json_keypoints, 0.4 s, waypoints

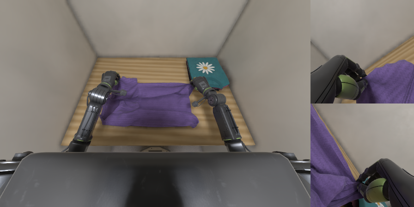R 559 -260 94, 61 -1 -79, 72 42 55, 0, tips 18 49 121, 22 60 127, 1 52 125, -13 48 121, -28 50 110. L 543 236 154, 55 0 -84, -84 0 -55, 0, tips 19 -49 120, 22 -62 127, 4 -52 124, -13 -49 122, -28 -52 109. Base. Head 0 60. Camera 89 0 647, 50 0 -87, 0 -100 0
{"right": {"points": [486.2, -258.9, 188.9, 552.0, -264.6, 88.2, 566.5, -256.2, 99.1], "thumb": [17.9, 48.9, 120.8], "index": [22.3, 60.1, 127.2], "middle": [1.3, 52.2, 124.8], "ring": [-12.8, 48.2, 121.3], "little": [-27.9, 50.3, 109.5]}, "left": {"points": [477.6, 235.4, 254.3, 534.6, 235.9, 148.3, 551.4, 235.9, 159.2], "thumb": [18.7, -49.4, 120.1], "index": [22.0, -62.0, 126.9], "middle": [3.8, -51.6, 123.6], "ring": [-12.6, -49.0, 121.8], "little": [-27.9, -51.8, 109.4]}, "base": [0.0, 0.0, 0.000], "head": [-0.001, 1.046]}

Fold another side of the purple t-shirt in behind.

{"right": {"points": [510.8, -259.0, 188.8, 573.9, -264.6, 86.4, 588.6, -256.2, 97.0], "thumb": [21.0, 81.3, 98.8], "index": [18.8, 29.4, 112.9], "middle": [4.4, 41.5, 118.8], "ring": [-12.8, 49.9, 121.3], "little": [-27.1, 51.1, 109.5]}, "left": {"points": [514.5, 235.3, 255.6, 569.5, 235.9, 148.5, 586.5, 235.8, 159.0], "thumb": [20.8, -78.6, 100.8], "index": [19.3, -30.8, 112.7], "middle": [4.8, -42.7, 118.6], "ring": [-12.6, -49.9, 121.8]}, "base": [-0.9, 0.0, 0.000], "head": [-0.003, 1.045]}
